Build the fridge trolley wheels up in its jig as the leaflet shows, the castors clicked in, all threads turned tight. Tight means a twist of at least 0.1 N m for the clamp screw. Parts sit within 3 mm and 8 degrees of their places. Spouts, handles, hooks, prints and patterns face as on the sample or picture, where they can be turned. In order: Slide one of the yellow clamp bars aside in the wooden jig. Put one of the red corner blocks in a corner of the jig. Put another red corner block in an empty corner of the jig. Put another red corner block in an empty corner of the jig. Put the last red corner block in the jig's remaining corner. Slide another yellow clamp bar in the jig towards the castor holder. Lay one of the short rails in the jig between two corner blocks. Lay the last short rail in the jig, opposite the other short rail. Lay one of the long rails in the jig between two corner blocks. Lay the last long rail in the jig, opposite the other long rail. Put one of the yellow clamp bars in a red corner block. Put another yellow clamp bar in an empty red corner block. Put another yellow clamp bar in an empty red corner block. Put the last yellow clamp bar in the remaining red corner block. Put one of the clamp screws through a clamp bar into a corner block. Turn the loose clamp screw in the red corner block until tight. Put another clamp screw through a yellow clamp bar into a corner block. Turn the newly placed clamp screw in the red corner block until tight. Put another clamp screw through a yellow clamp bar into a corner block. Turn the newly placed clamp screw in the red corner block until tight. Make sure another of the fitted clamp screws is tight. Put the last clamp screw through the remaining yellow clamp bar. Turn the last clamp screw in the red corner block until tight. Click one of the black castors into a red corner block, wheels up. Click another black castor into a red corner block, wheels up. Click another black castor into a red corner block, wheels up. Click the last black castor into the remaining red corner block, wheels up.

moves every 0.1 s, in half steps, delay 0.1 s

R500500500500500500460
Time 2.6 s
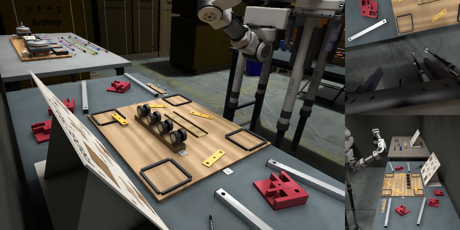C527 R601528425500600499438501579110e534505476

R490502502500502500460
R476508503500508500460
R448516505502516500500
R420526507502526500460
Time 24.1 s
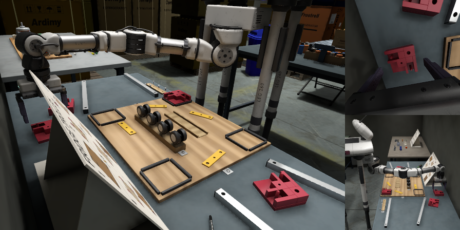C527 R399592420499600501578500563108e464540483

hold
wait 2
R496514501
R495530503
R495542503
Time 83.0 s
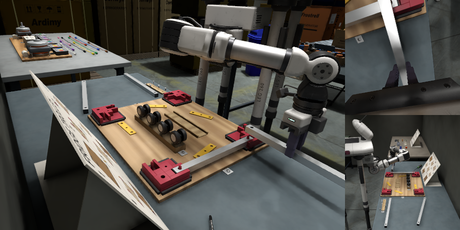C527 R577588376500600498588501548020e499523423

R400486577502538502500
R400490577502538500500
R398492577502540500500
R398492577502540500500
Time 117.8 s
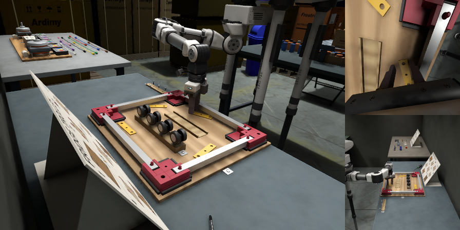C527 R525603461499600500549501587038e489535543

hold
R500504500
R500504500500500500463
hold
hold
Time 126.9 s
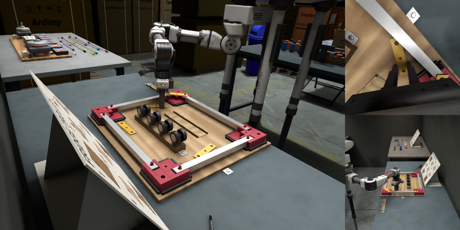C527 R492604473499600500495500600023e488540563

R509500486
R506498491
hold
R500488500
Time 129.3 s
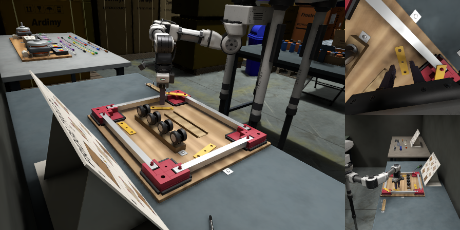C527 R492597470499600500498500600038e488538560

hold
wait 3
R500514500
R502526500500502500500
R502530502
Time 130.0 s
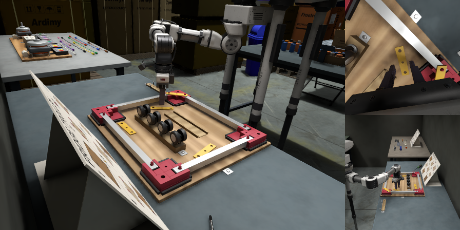C527 R492599470499600500498500600038e488539560

R500526502
R500520500
R500514500
R500508500
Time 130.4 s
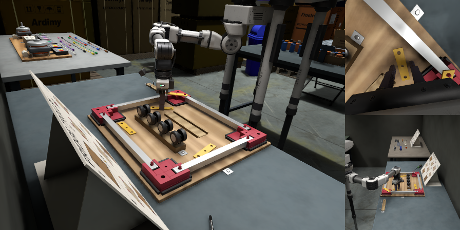C527 R492604470499600500499500600038e488541560

hold
R500502500500500500462
hold
hold
hold
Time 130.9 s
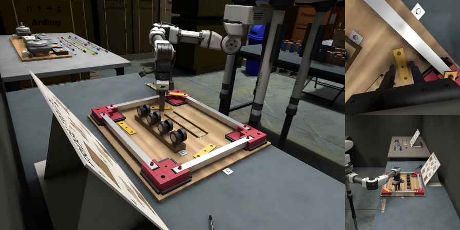C527 R492604470499600500499500600037e488541560

hold
hold
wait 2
R500490500
R504476501
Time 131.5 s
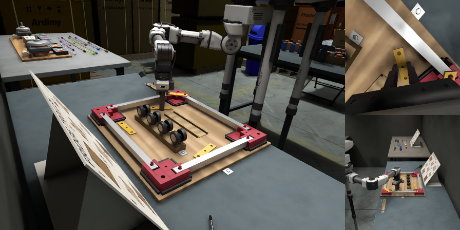C527 R492604470499600500499500600024e488541561

R524456509
R548446516
R573452525
R588466530
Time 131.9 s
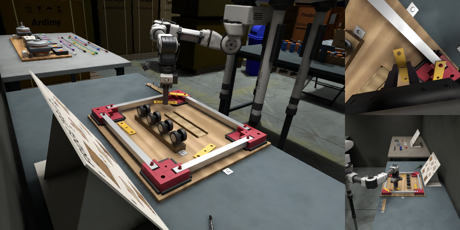C527 R499595472498600499499501600024e489535563

R591474532
R582478528
R559484520
R538490514
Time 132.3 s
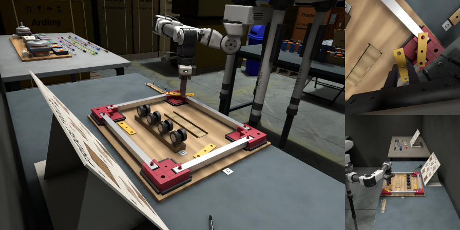C527 R517590479498600499499501600024e490531565

R518496506
hold
hold
hold
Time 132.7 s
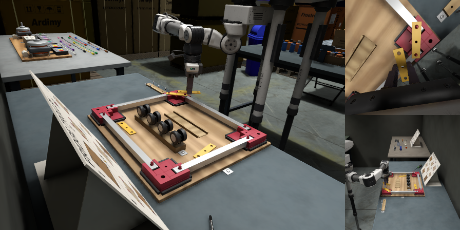C527 R521589480499600500499500600024e490531565

hold
B501503500
B502508500
B503514500
B504520500
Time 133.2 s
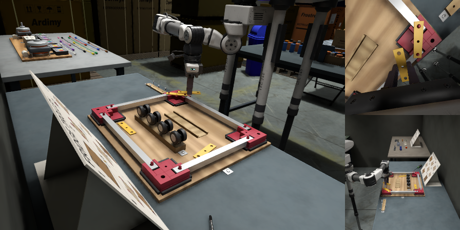C527 R521589477499600499499501600024e490531562

B505525500
B506529500
B506533500
B507537501
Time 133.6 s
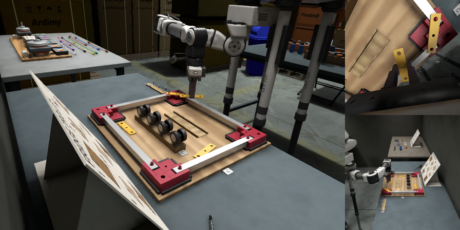C527 R523589465499600500499500600024e492531550

B508540501
B509542500
R500500500 B509543500
B509543500
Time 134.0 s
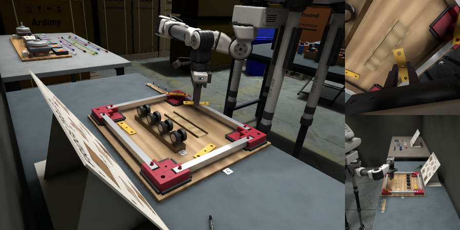C527 R526589447499600500499500600024e495531532

B508542500
B508541500
B508539501
B507536501
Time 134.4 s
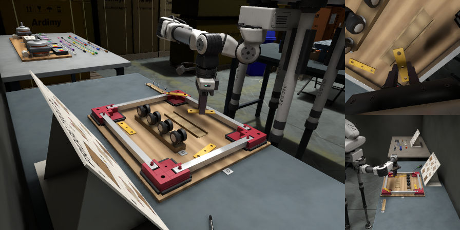C527 R529589429499600500499500600024e497531514

B506532500
B506528500
B505524500
B504519500
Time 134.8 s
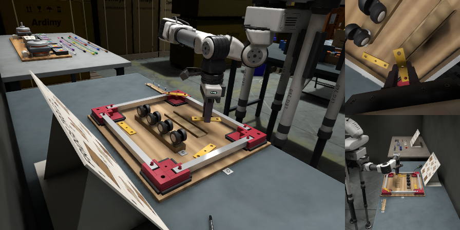C527 R531589416499600500499500600024e499531501

B503513500
B502507500
hold
hold
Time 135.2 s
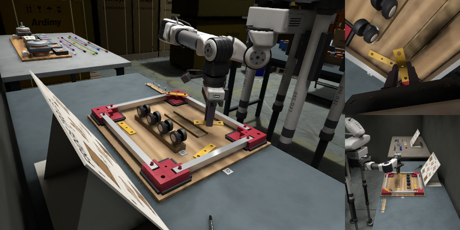C527 R531589412499600500499500600024e500531497

hold
hold
hold
R508500500500490500500
R521500502500476500500
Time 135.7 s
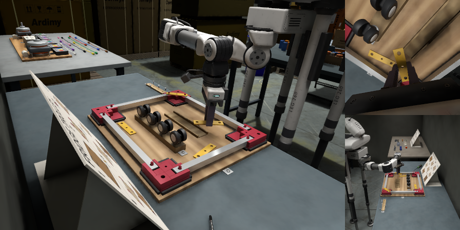C527 R531589413499600500498500600024e500531497

R537500502500454500500
R554500503500436500500
R566500502500422500500
R570500501500414500500
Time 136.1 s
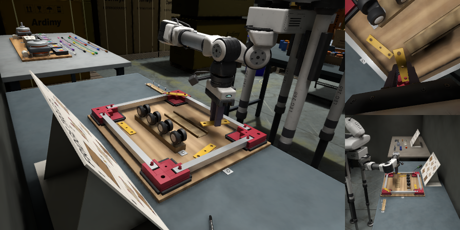C527 R540589413499600499461500592024e499533493

R572500503502412500500
R573502505502414500500
R568502504500418500500
R560500502500426500500
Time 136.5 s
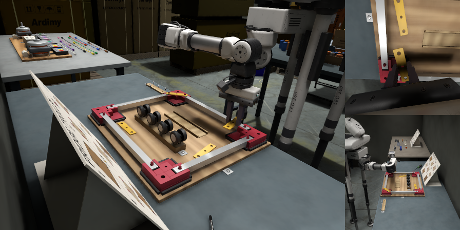C527 R556590414499600499414499551024e499535483

R543500501500446500500
R527500502502468500500
R513500501500484500500
hold
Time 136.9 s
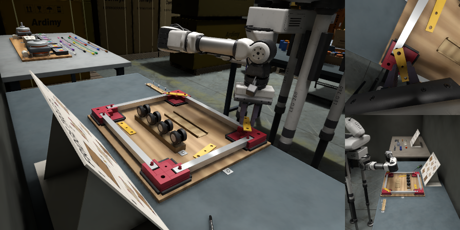C527 R564590414499600499402499518024e499536477

hold
hold
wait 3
R501508496
R503518493
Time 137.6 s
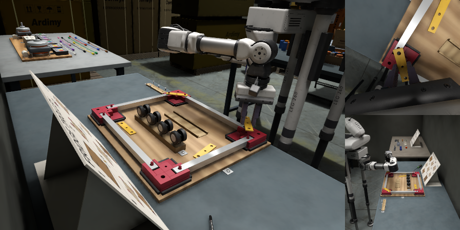C527 R564590414499600499401499517024e499536476

R501518494
R500512498
R500508500
R500508500
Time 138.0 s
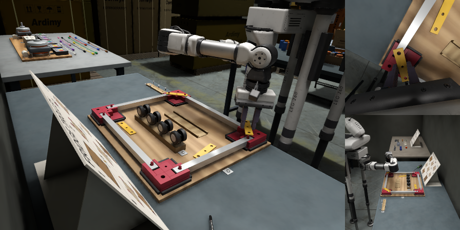C527 R565593413499600499401499517024e499538476

R500510500
R500512500
R500514500502500498500
R500514500
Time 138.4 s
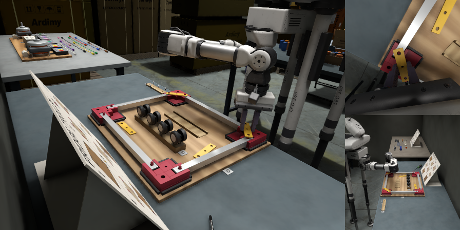C527 R565596413499600499401499517024e499539476

R500510500500500500500
hold
hold
R500500500500500500512
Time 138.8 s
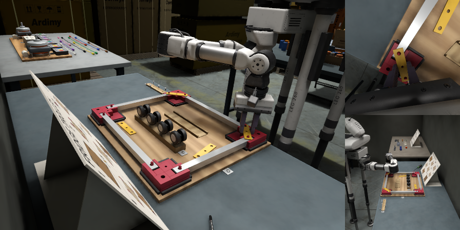C527 R565597413499600499401499517024e499540476

R500496500500500500514
R498486500500502500500
R491474496500506500500
R462472486500520500500
R433478475500534500500
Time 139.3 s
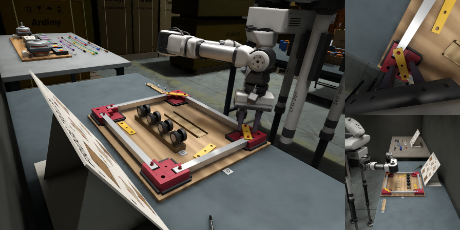C527 R563593412499600499402499520038e499537478

R409486466500546500500
R400494462500552500500
R405510465500550500500
R418524470500542502500
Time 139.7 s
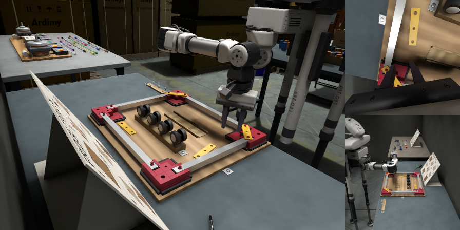C527 R544591405500600500415500552038e499537484

R447532481500528502500
R478530490
R495518497498504500500
hold
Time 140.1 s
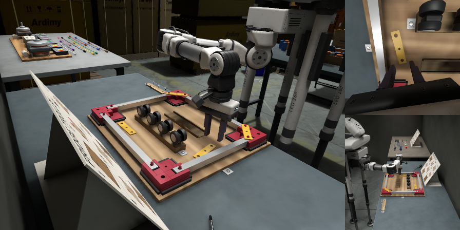C527 R534597402499600500425499566038e498539485

hold
hold
hold
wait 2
R492504490
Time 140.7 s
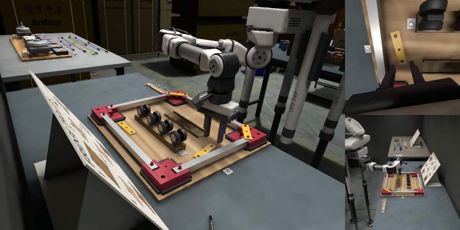C527 R534597402499600500425500566038e498539485

R481510479
R473518469
R468524466500498500500
R478524474
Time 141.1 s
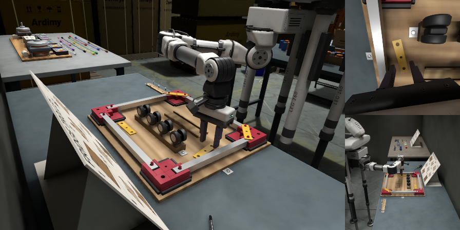C527 R529601396499600500425500566038e498541481

R489522488
R497516497
R500514500
hold
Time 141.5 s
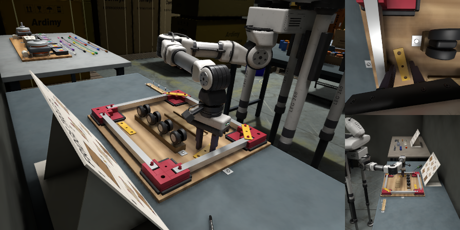C527 R528605394499600500424500566038e498543480

hold
R500502500500500500463
hold
hold
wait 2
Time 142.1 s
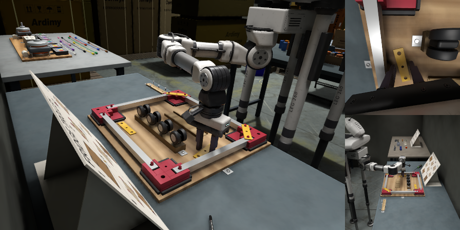C527 R528605394499600500424500566024e498543480

hold
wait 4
R500490500500502500500
R495474497500506500500
R480458482500520500500
